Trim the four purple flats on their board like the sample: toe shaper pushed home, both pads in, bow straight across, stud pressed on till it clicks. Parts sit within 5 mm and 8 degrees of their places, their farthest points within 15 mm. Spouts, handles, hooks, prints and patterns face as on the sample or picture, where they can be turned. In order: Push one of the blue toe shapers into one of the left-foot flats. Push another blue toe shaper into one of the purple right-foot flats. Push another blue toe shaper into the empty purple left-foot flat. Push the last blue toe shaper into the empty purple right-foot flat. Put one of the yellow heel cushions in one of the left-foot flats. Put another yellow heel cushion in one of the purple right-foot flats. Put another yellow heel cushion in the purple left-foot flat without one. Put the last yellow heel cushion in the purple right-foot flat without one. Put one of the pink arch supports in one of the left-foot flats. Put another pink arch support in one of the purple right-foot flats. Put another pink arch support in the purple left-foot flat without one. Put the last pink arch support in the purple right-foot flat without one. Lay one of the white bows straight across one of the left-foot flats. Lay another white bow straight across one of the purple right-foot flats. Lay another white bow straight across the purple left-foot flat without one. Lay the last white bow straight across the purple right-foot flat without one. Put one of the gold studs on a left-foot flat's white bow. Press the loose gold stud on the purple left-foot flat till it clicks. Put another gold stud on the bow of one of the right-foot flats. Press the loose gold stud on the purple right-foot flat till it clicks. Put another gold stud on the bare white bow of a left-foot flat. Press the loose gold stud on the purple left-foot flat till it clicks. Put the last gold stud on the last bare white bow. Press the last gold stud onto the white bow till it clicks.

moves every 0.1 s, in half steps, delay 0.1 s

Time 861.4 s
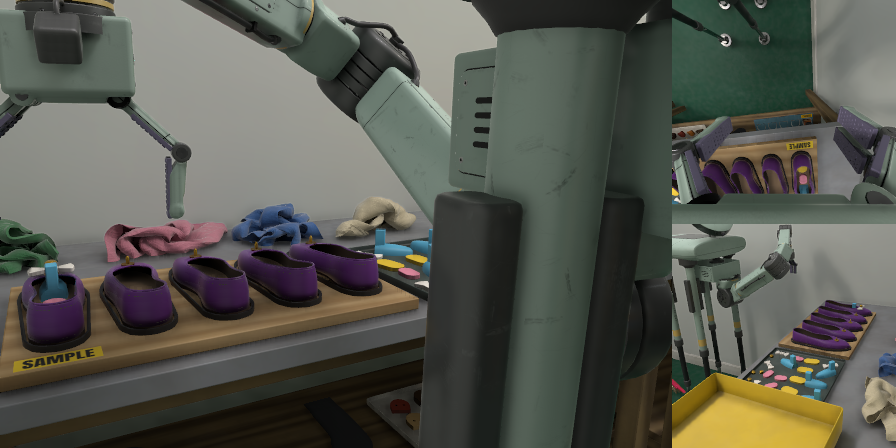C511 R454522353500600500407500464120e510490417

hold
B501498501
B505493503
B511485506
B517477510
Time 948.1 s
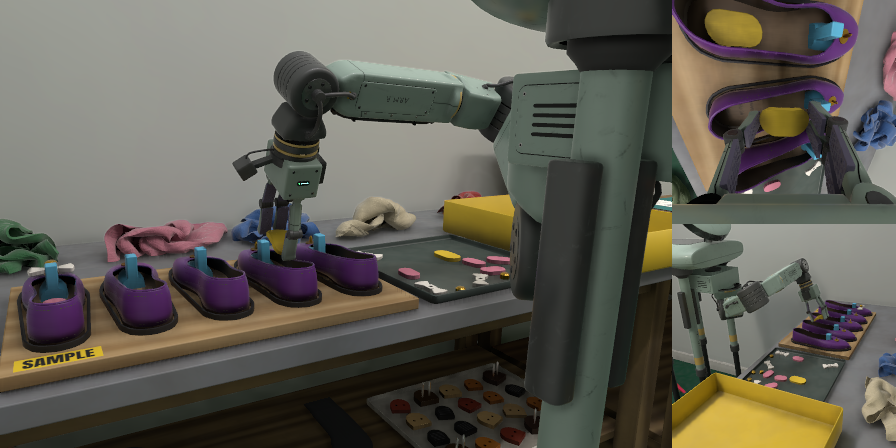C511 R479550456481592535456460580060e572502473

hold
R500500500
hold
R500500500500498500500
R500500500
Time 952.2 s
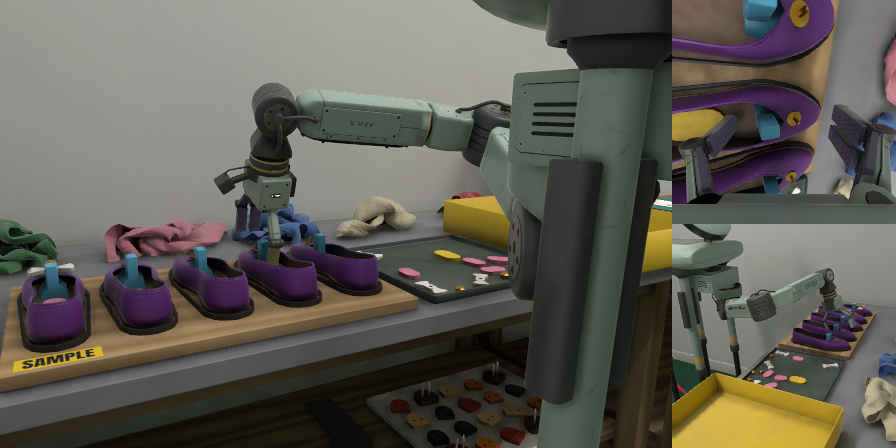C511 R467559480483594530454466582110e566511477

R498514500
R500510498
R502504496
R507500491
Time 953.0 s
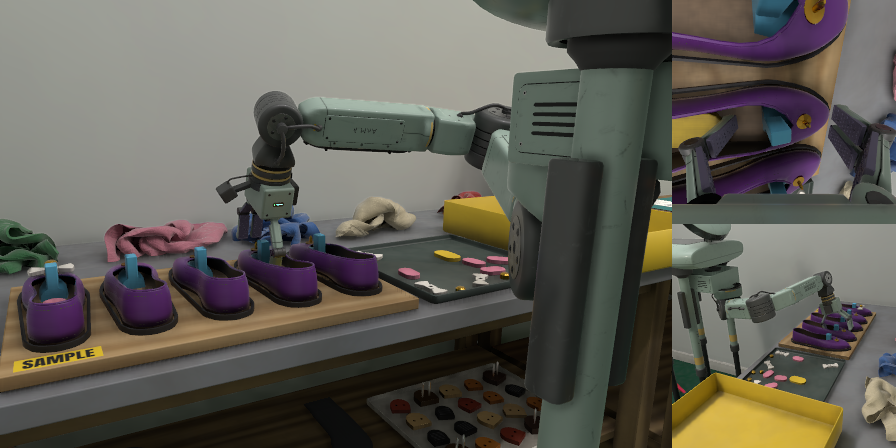C511 R469561476483594530454466582110e568511477

R517500472
R516500476
R512500481
R507500489
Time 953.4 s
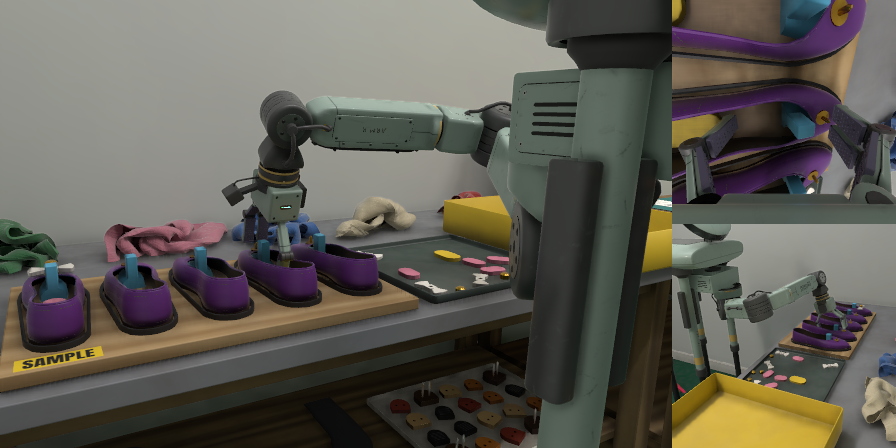C511 R472561471483594530454466582110e570510476

hold
hold
hold
R498484502
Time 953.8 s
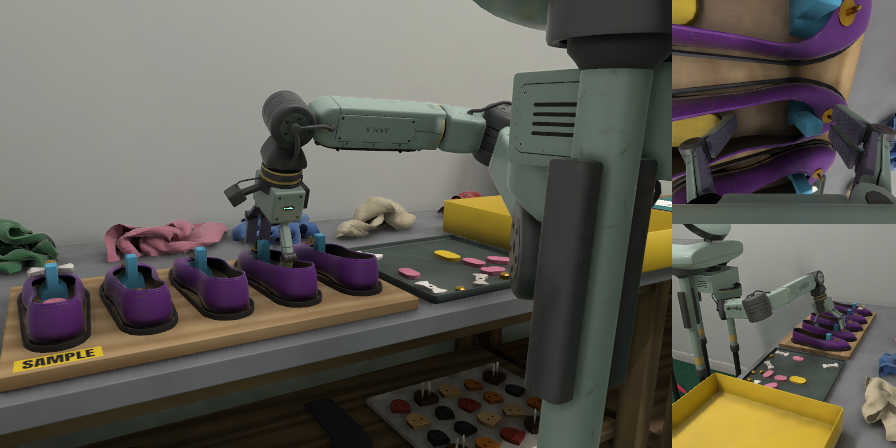C511 R473561470483594530454466582110e570510476

R497466506
R501440506
R507426507498500500463
R528434515498502498500
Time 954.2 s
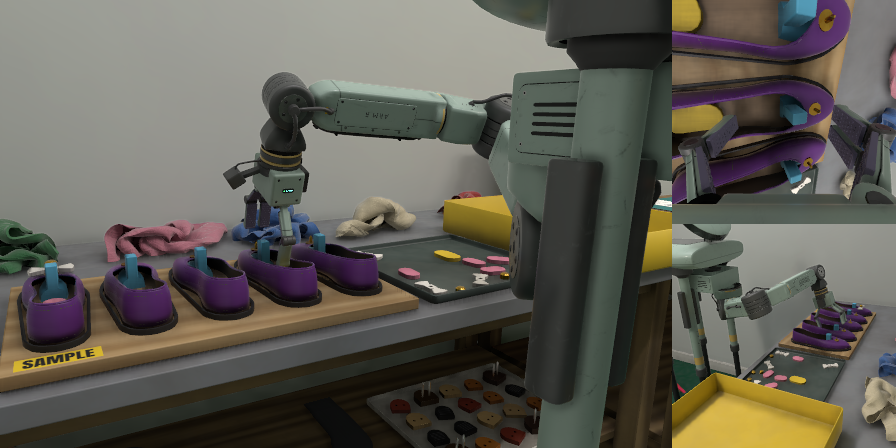C511 R473550471483594529454466582109e571505475

R549458528496504496500
R574480543491508495500e564512494
R589494554489510495500
R598502557489510495500
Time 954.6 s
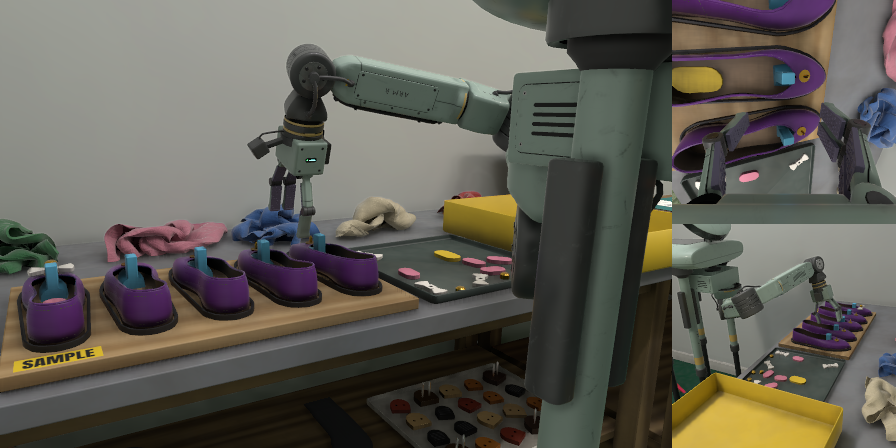C511 R487545479487596525457472586078e582507473

R598502557489510495500
R600504557489510493500
R598506557489510493500
R598510557489510495500e569498467
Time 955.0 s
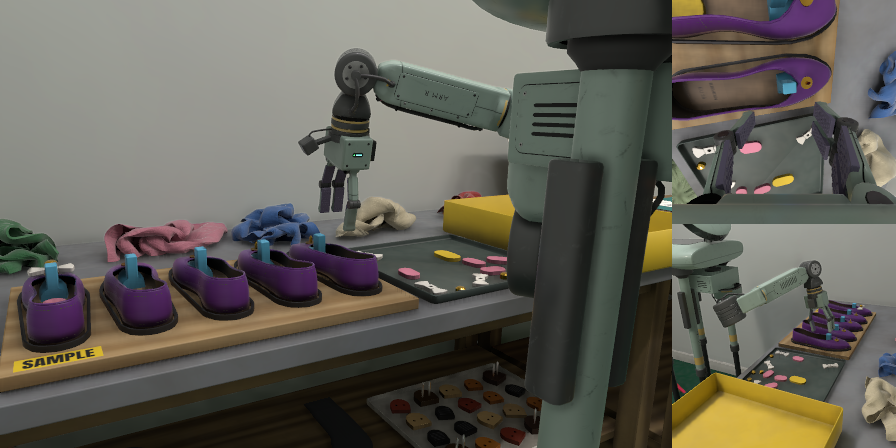C511 R507545491492598518462480590073e598511469

R596516557489510495500e565492464
R596518555489510495500
R598522555489510495500
R598524555489510495500
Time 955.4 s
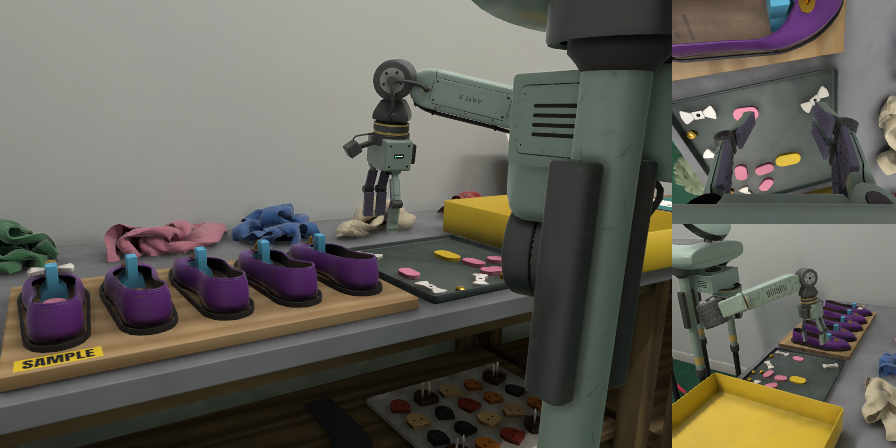C511 R527549503496599511468488594073e611512462

R598526557489510495500e536492473
R594524555489510495500e530486473
R591522554489510495500e522498482
R581528545492508497500
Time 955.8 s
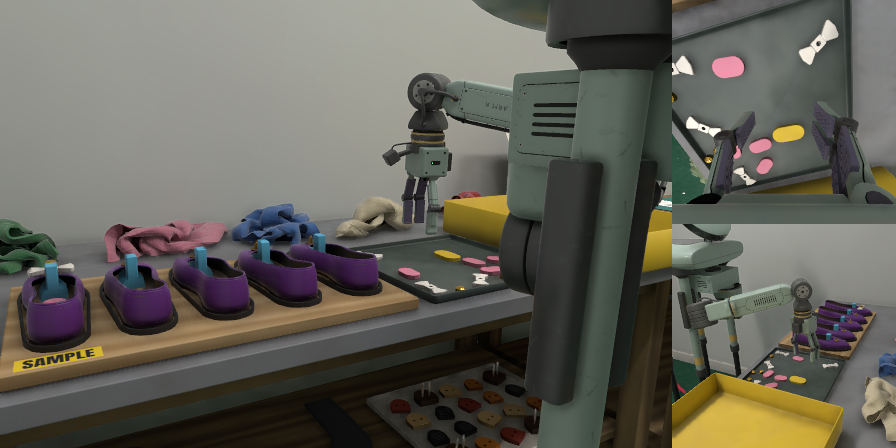C511 R547554514499600503474497597073e617512458

R563534534494506499500
R542536520
R523532510
R510520503
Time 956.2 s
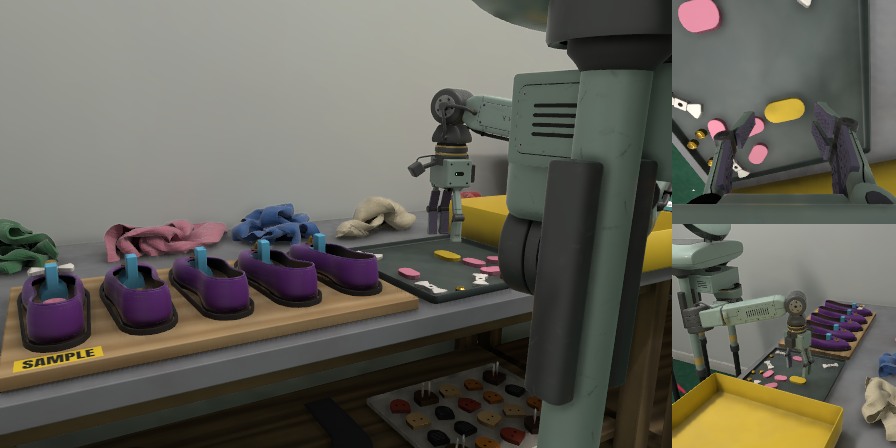C511 R557561519499600500477500597073e620516456

hold
hold
hold
hold
R496510500
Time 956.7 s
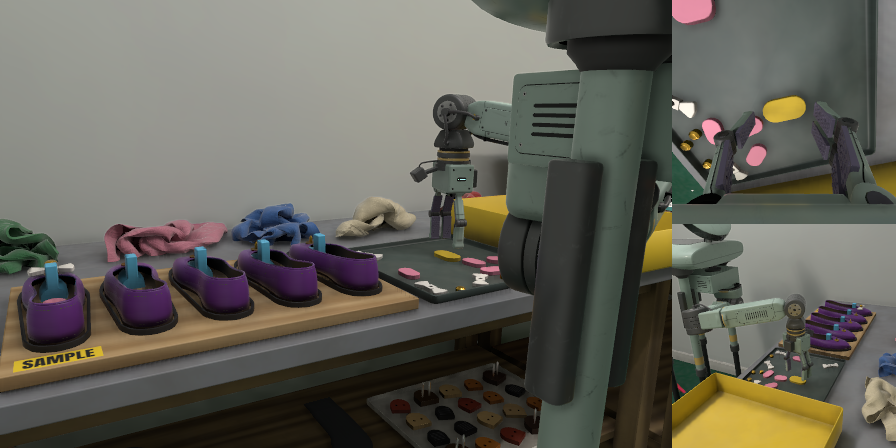C511 R557562519500600500477500597073e621516456

R494522499500498500500
R496530498
R498528500
R500522502
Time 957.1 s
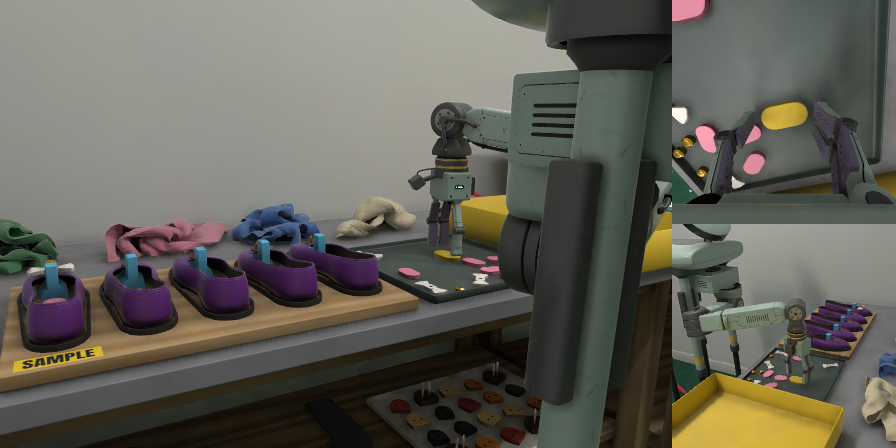C511 R557567519500600500476500597073e621519456

R500516500500500500487
R500510500
hold
hold
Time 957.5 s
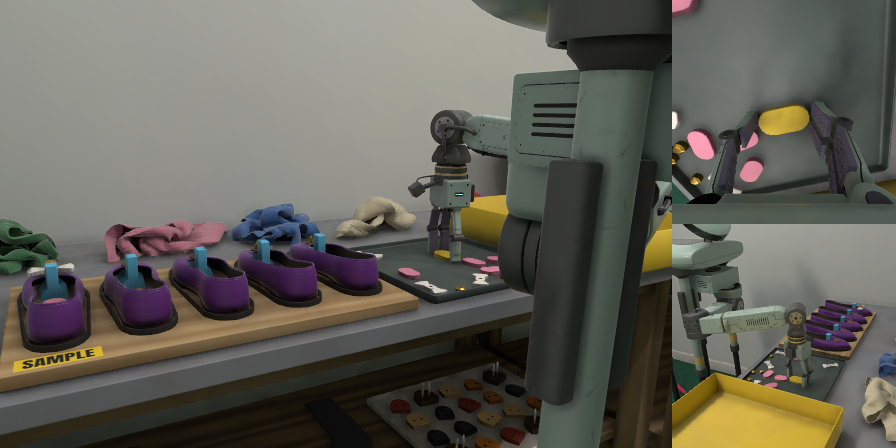C511 R557569519500600500476500597063e621520457

hold
R494498501
R488496501
R484498502
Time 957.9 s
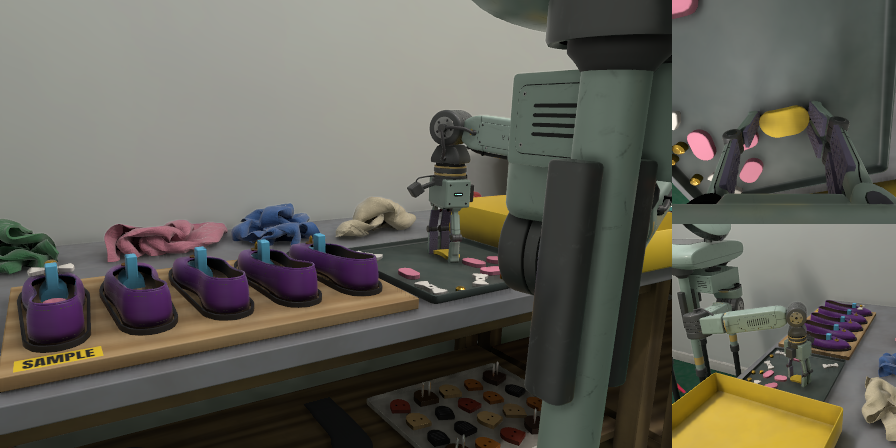C511 R555569519500600500476500597061e620520457

R486502501500500500509
R492502501
R496500500
hold
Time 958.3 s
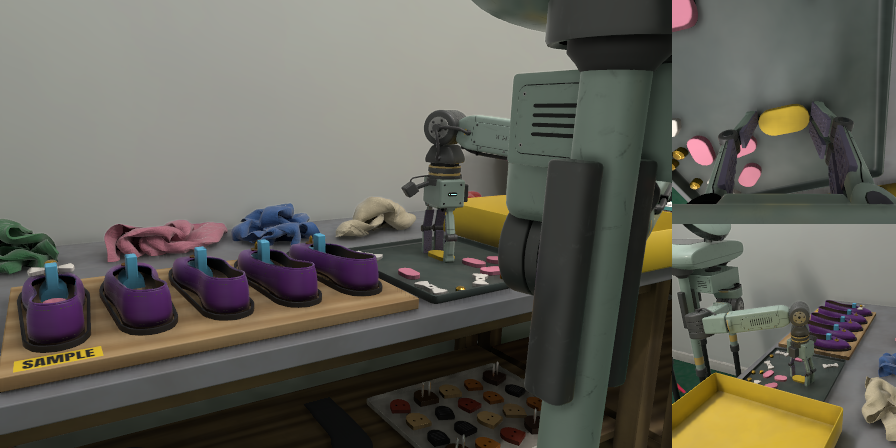C511 R554569519500600500476500597070e619520458

hold
hold
R502500500500484500504
R504500502500470500500
R504500502500468500500
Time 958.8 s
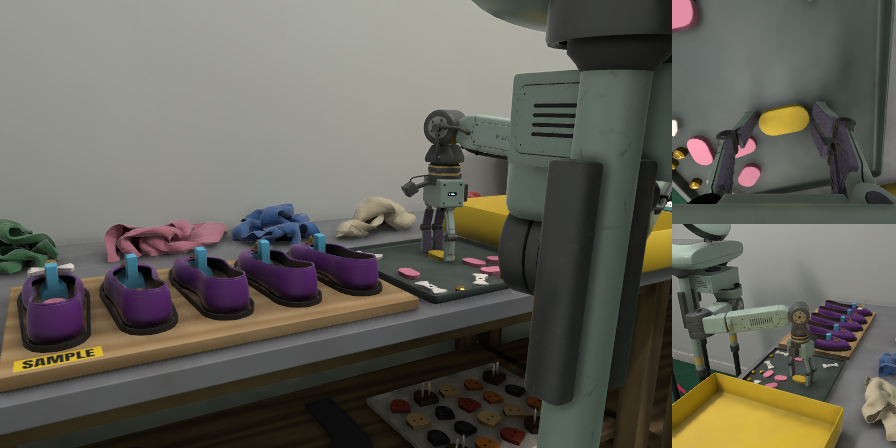C511 R554569519500600500469500595074e619520458

R502500500500476500487
R500502500500486500500
R500502500
hold
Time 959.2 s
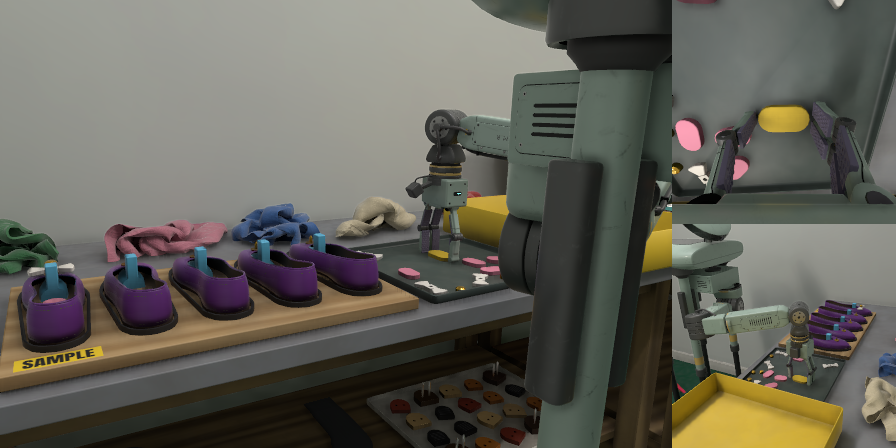C511 R554569519500600500455500590064e620521458

hold
R500500500500500500497
hold
R500498500
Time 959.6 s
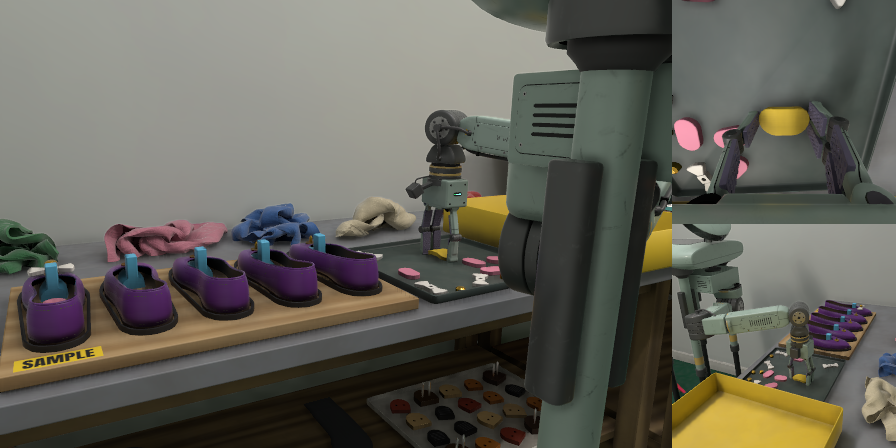C511 R554569519500600500455500590060e620521458

R500484500
R500468498
R491452491502500500500
R480444480504500502500
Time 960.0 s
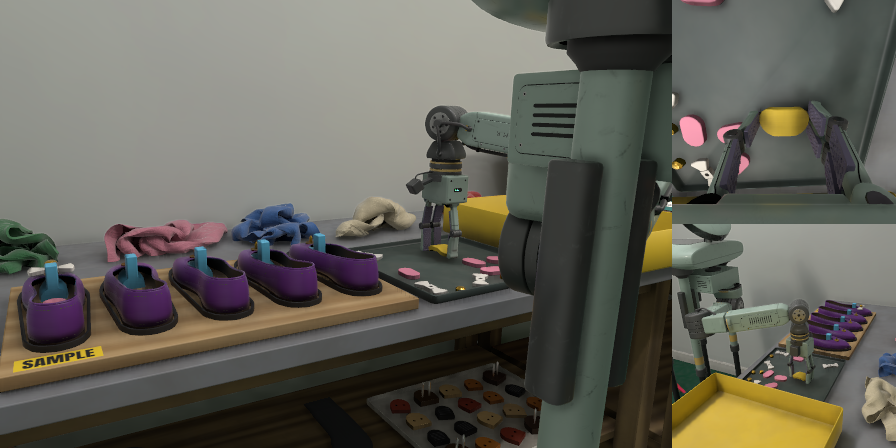C511 R554565519500600500456500590060e619518458

R460450458508498503500
R442464439511498505500
R431472428513498507500
R427472425515498509500
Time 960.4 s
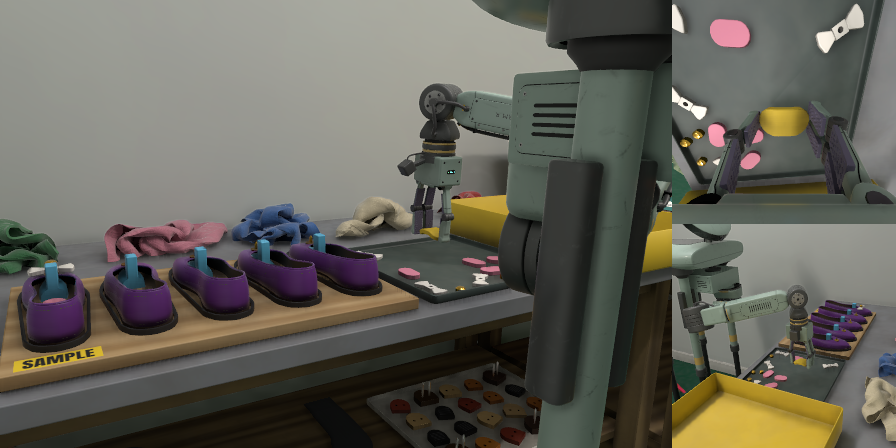C511 R545556510497600507455493589060e620513456

R424472423515498509500
R424472423515498509500
R422472421515498511500
R424474423515498511500
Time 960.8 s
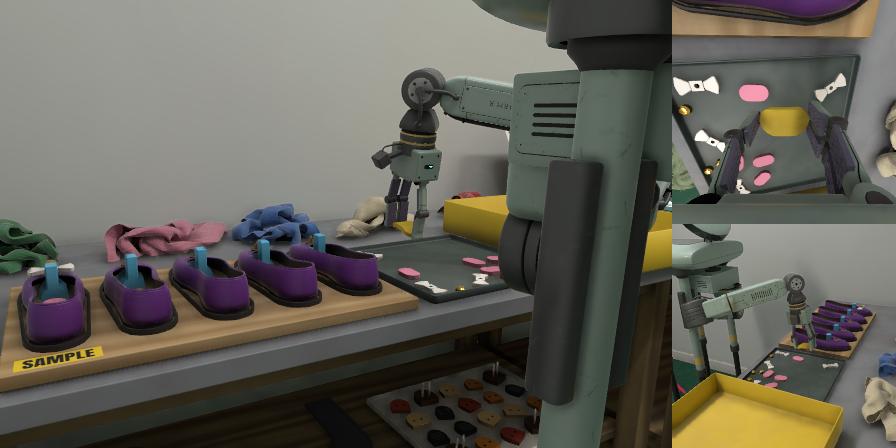C511 R529550494491598518454480587060e618508455

R424476423513498509500
R422480421513498509500
R424486423515498509500e456472520
R431494432513498509500e447500535
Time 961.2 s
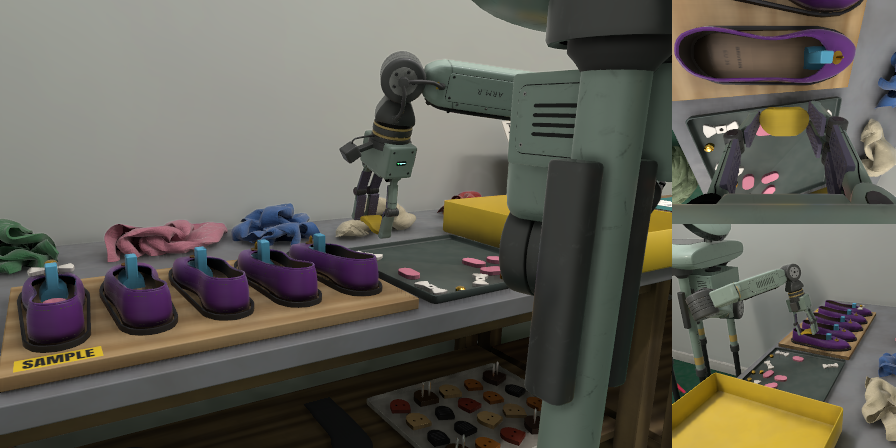C511 R514545478485595529455468583060e611501458

R445506451511498507500e453514537
R464518475507498505500
R484526496
R495528511
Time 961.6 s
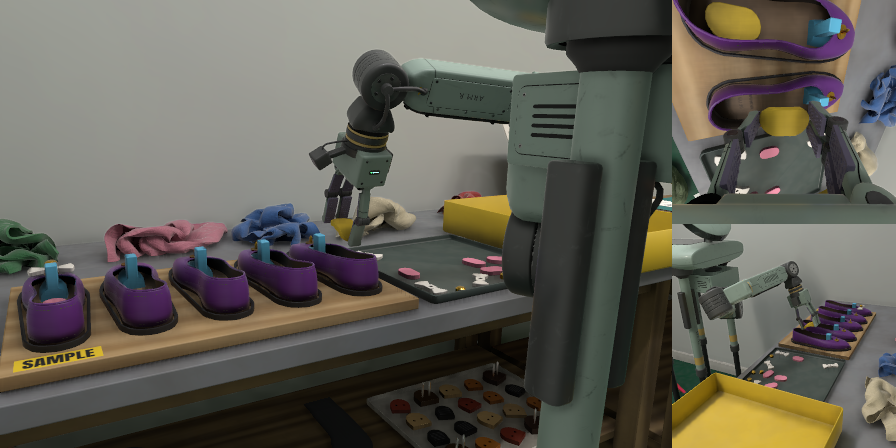C511 R503547469481592535455460580060e603503463

R501520510
R501508506
hold
hold
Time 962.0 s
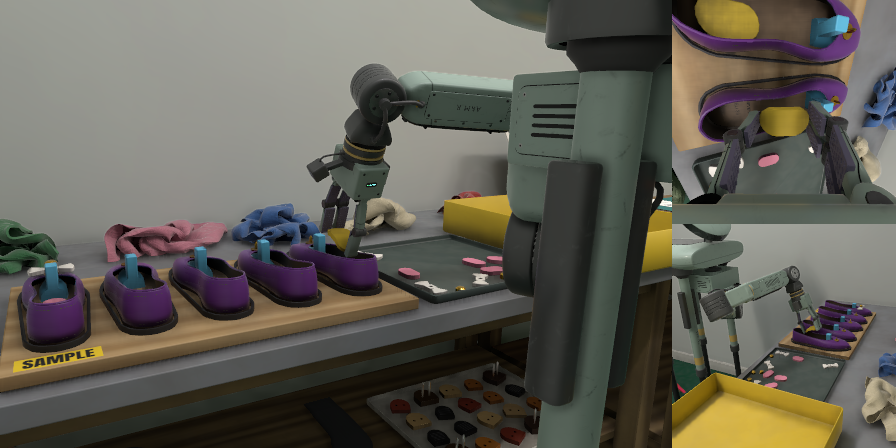C511 R503551471481592535455460580060e604504464

hold
R502508498500502502500
R506518495502502502500
R506528495
R502532496
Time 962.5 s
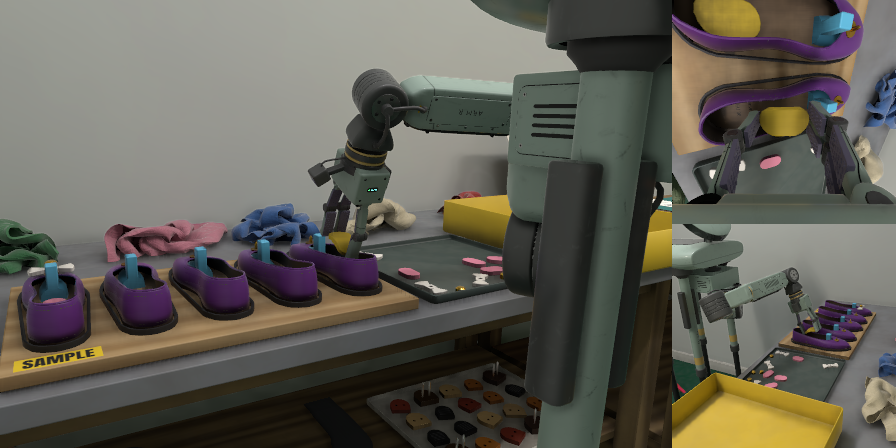C511 R504554470480591536456459580060e605506464

R500530498
R500524500
R500514500
R500506500500500500508
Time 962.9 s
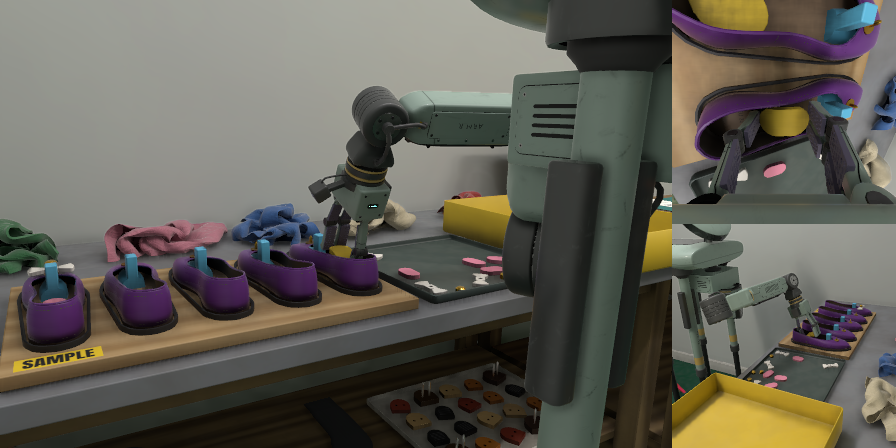C511 R504559470480591536456459580060e605507464

hold
hold
hold
hold
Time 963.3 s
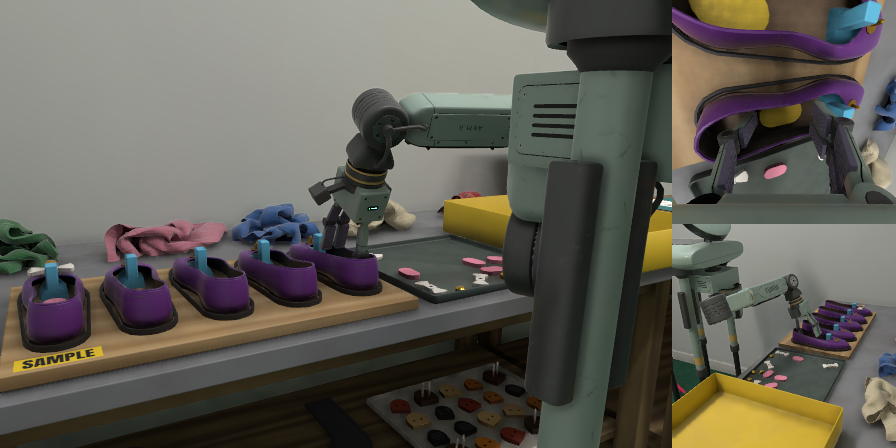C511 R504559470480591536456459580068e605507464

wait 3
R500488500
R498478504500500500509
R491480515
R485490530498500498518
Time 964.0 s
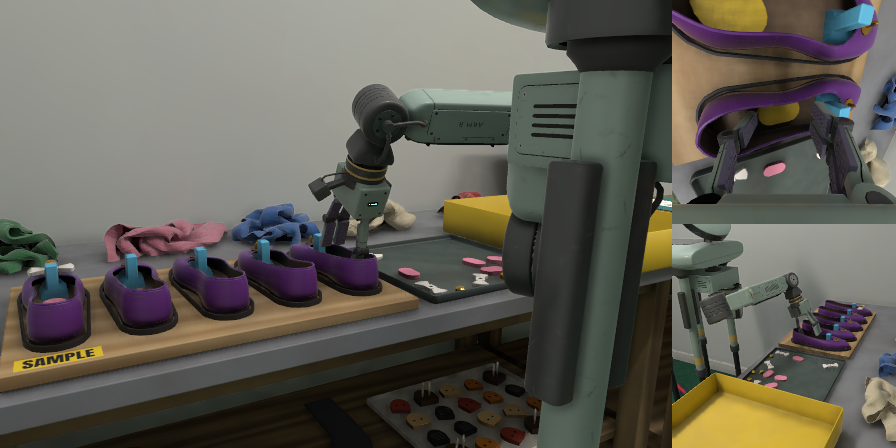C511 R504556470480591536456459580069e604506464

R474500547496500496500
R467506559494500497516
R462510568494498497500
R464508566496498496515
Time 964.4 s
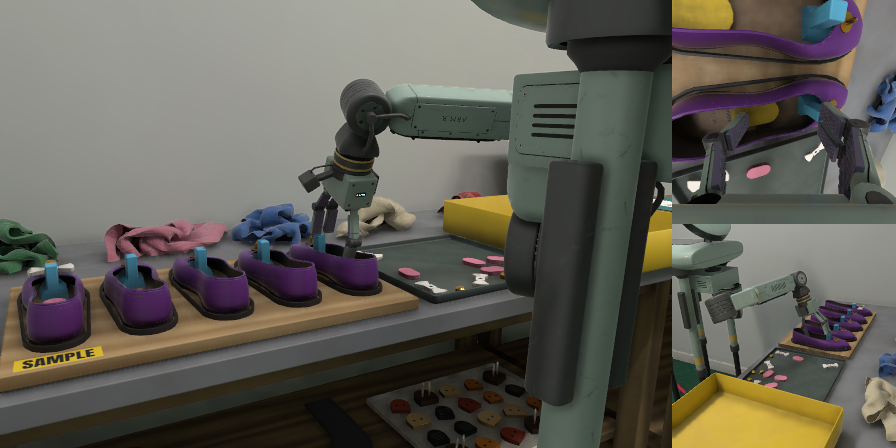C511 R498556480482593532455463582092e598507468

R471506551496498498500
R481504534498500500511
R490502517
hold
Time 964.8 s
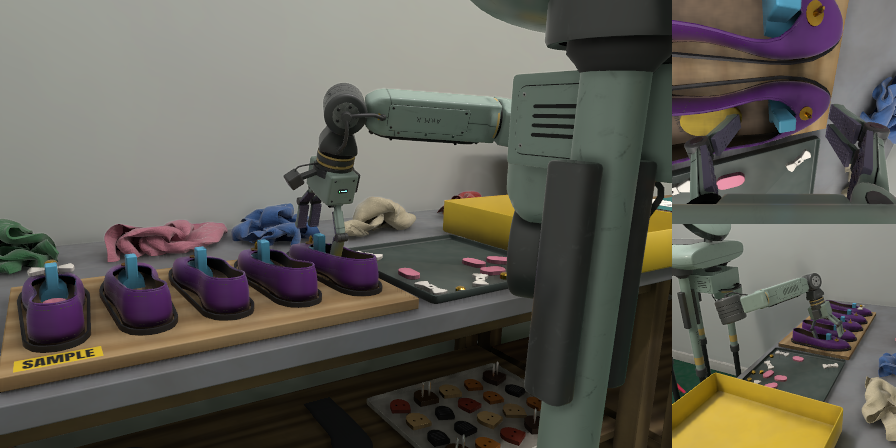C511 R493558490484594529454466582110e593508470

R500500500
R500500502
R495500513
R488502521
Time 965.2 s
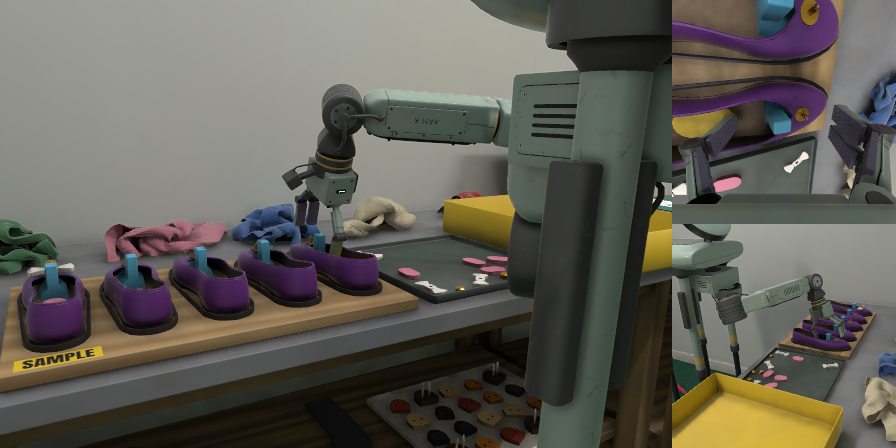C511 R493558491483594530454466582110e593509470

R488510519
R493516511
R498516504
R500512500
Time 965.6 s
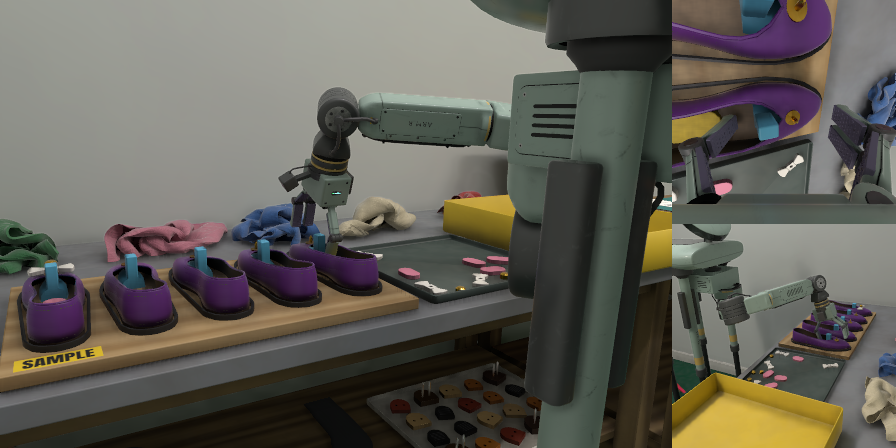C511 R491560494483594530454466582110e591510471

R502508498
R502504496
R507502491
R510500483
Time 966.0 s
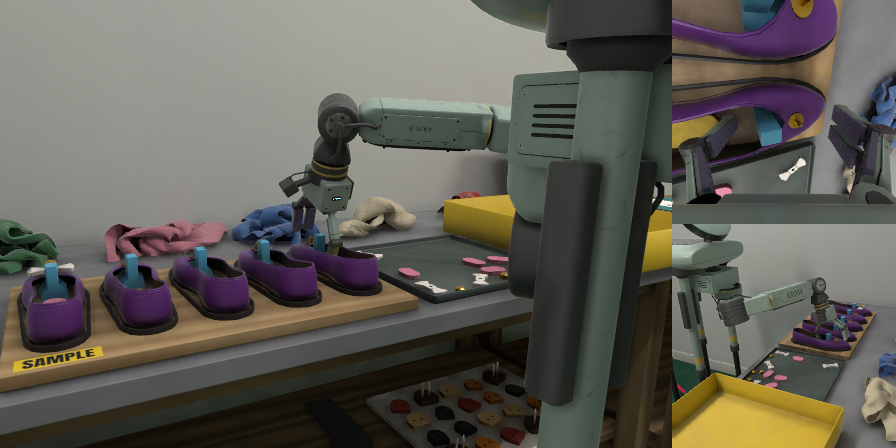C511 R491561493483594530454466582110e592510471

R514500477
R516500474
R518500474
R518500474
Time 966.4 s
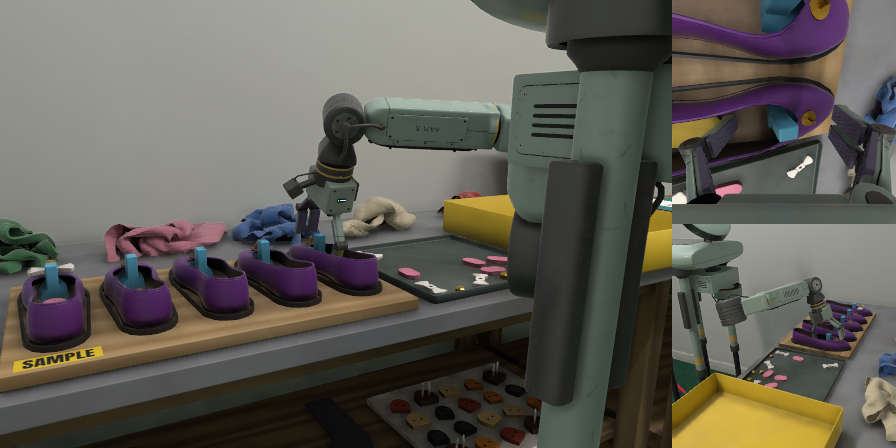C511 R494561489483594530455465582110e595510470

R514500477
R512500481
R507500487
hold
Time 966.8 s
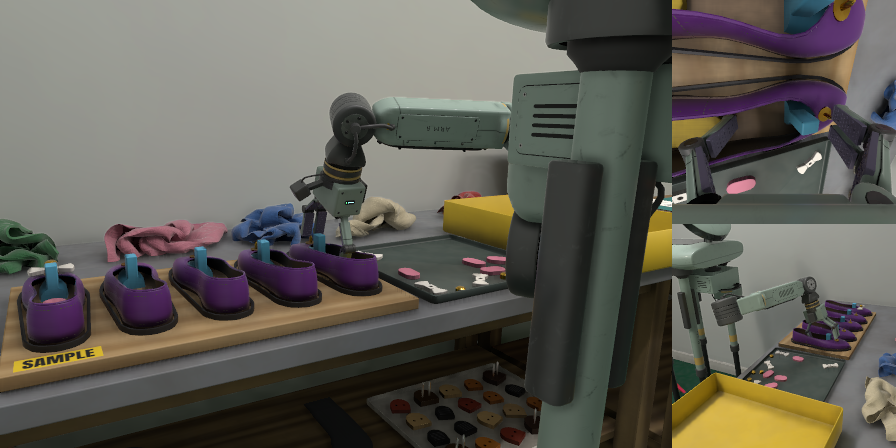C511 R497561484483594530455465582110e598509469

hold
hold
R498484502
R497464506
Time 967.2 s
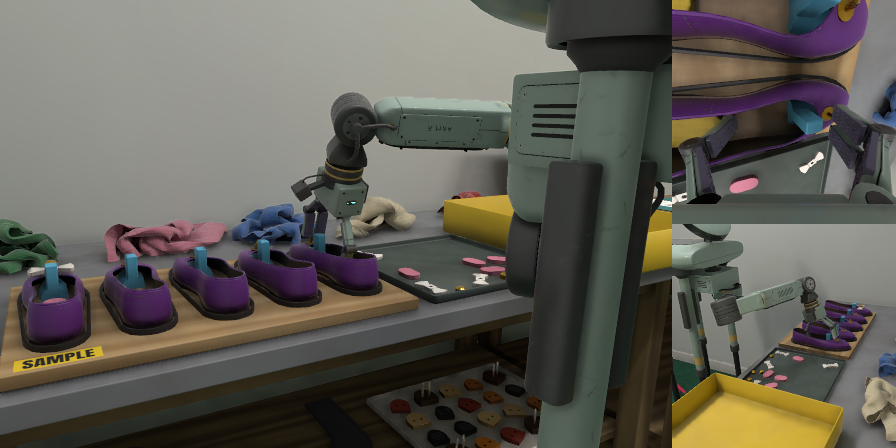C511 R497560484483594530454466582110e597509469

R499438506
R506424503498500498460
R530436501493502495460
R553462503487504493460
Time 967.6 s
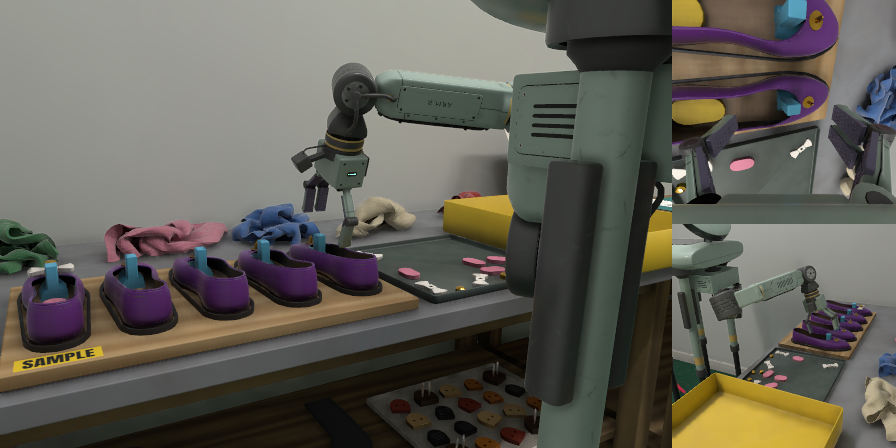C511 R499547485485595528454468583107e598503466

R581492506481506490460e547516484
R601514507475508486460
R609536506471510487467
R605546506473510487500
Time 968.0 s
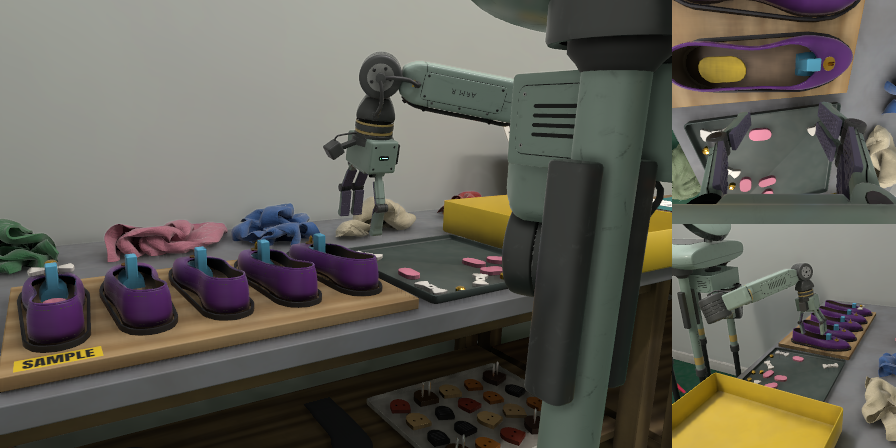C511 R518548486493599513457485589074e609508462

R589552508477508488500
R567550506483504490500
R543546506489502495500
R525536506
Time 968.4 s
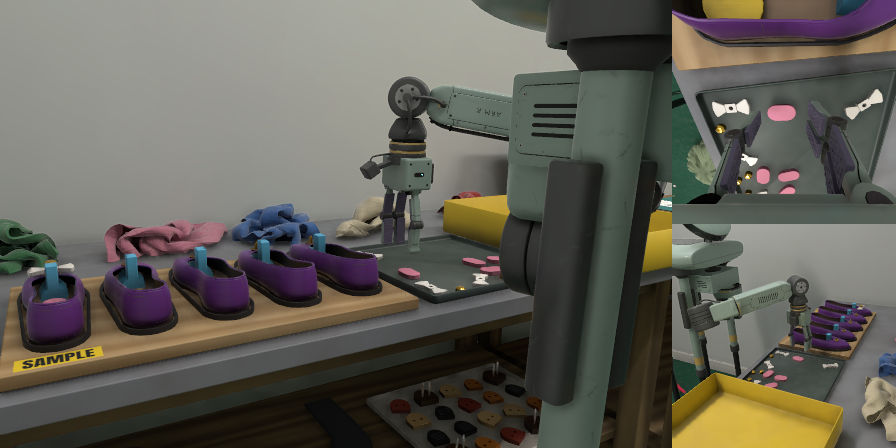C511 R532559487499600500460500592059e617515459

R510522503500500498500
hold
hold
hold
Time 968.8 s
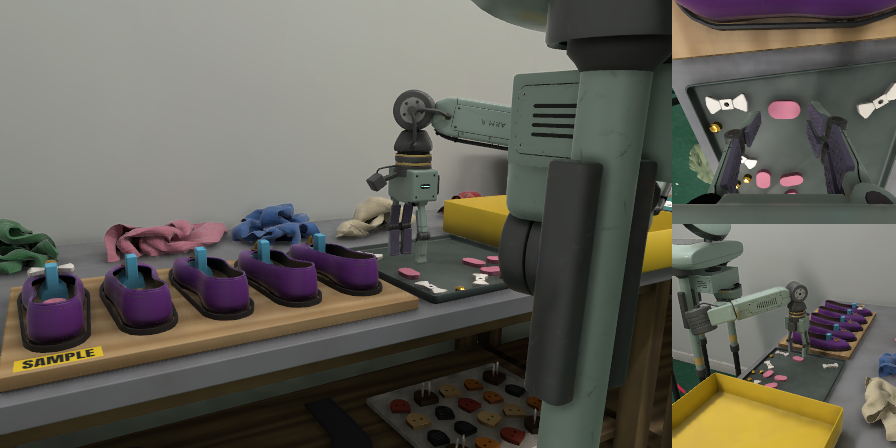C511 R534561487500600500460500592059e618516458

hold
R500510502500498500500
R502522502
R502530500500498500500
R500530500
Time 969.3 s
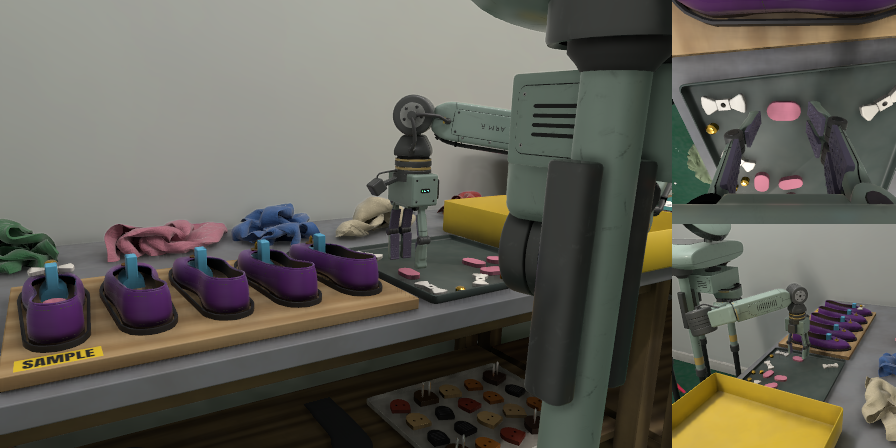C511 R534565488500600500459500591059e618518458

R500522500
R500516500500500500486
R500508500
hold
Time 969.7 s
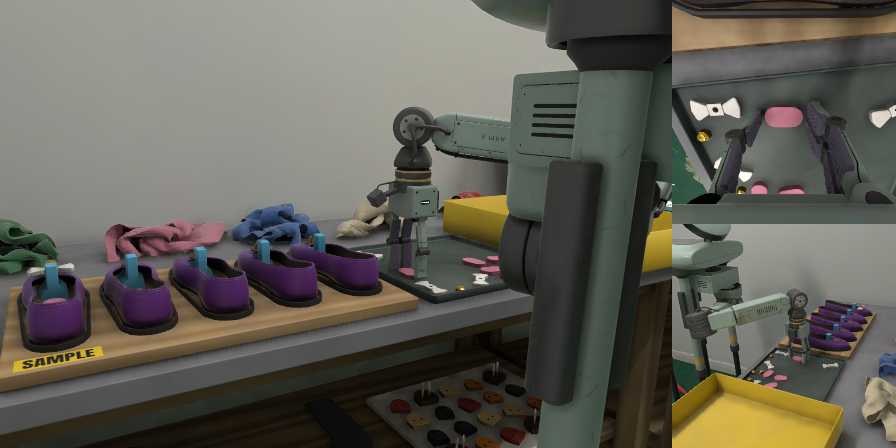C511 R534569488500600500459500591052e619520459

hold
hold
R500486500
R498468498500500500496
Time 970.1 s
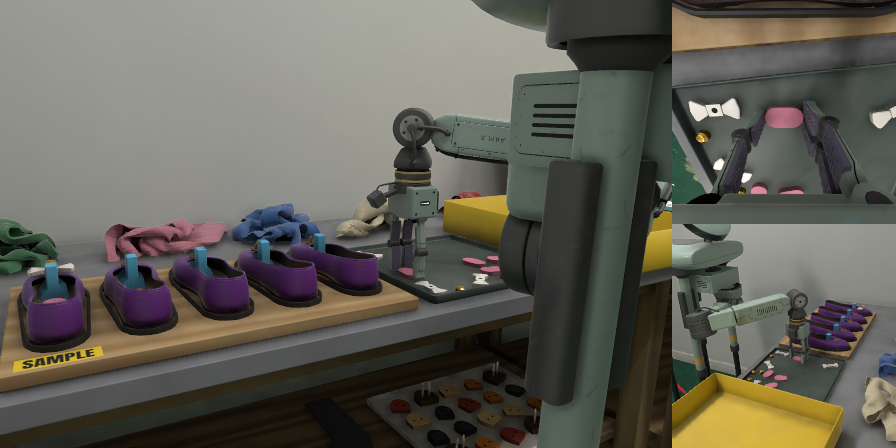C511 R534568488500600500459500591048e619519459

R489444493502500502500
R475430486504498502500
R452426476506498501500
R433434466506498503500
